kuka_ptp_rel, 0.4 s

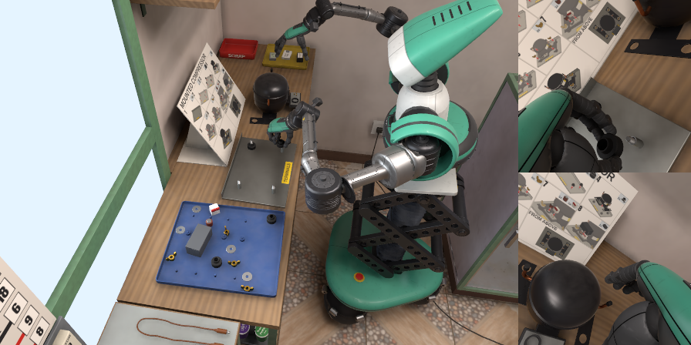R joints 111 74 -79 114 78 -80 40, 523 -296 1042, -1 0 -100, 100 0 -1, 96, tips 15 -12 123, 21 106 124, 4 106 125, -13 107 122, -28 104 102. L joints 93 42 -87 120 52 -71 61, 488 28 877, 0 0 -100, -93 38 0, 23, tips 15 -25 124, 24 -62 126, 6 -64 125, -10 -41 59, -22 -40 53. Torso joints 191. Base. Camera 288 1082 1848, 18 -66 -73, -97 -26 0

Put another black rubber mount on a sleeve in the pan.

R: PTP_REL {A1 -0.02, A2 0.06, A3 0.01, A4 -0.02, A5 0.02, A6 0.04, A7 -0.06}
L: PTP_REL {A1 -0.23, A2 -2.14, A3 -1.06, A4 0.48, A5 -3.88, A6 -1.31, A7 1.86}
L: GRIP(8.6)
